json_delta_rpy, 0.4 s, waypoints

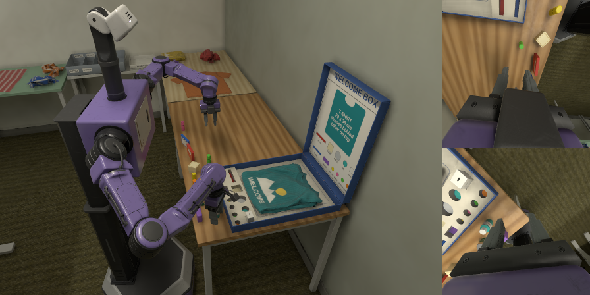R 408 -189 145, 5 -6 -100, -32 -95 4, 51. L 372 321 261, 0 0 -100, -99 -16 0, 33. Base. Camera 428 -966 1056, 0 80 -59, 100 0 0

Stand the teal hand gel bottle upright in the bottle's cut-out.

{"right": {"position": {"x": -2.4, "y": 102.4, "z": -26.5}, "rotation": {"roll": 3.7, "pitch": 3.1, "yaw": 28.6}}, "left": {"position": {"x": 0.0, "y": 0.1, "z": 0.0}}, "base": {"forward": 0.1, "left": 0.0, "turn_left": 0.0}}
